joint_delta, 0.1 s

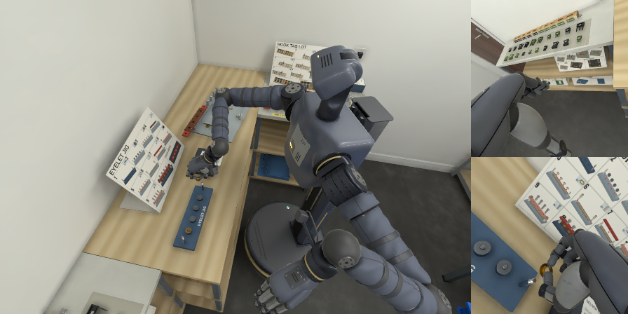R joints 73 33 -90 115 36 -89 93, 513 -88 102, 0 0 -100, 99 -17 0, 3, tips 18 33 107, 19 58 108, 7 44 64, -10 41 58, -21 41 52. L joints 127 111 -91 136 -98 94 -144, 327 442 316, 0 0 -100, -97 -26 0, 96, tips 15 12 123, 21 -106 124, 4 -106 125, -13 -107 122, -28 -104 102. Torso joints 698. Base. Camera 475 560 990, -13 -64 -76, -98 17 2

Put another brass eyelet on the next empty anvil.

R508409500423507503488497t501503498i501496498m500500500r500500500l501499500 L500500501499501500500500 B500500500
